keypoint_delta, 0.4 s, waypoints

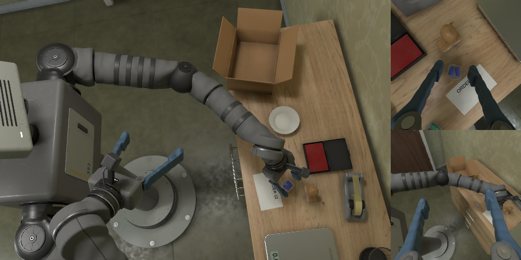R -202 734 210, 33 57 75, 93 -10 -34, 124. L 151 1191 194, 32 91 -28, -65 0 -76, 56. Camera 1239, -13 94 32, 99 14 0

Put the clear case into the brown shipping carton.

R500500500 L497509503503494488511495493
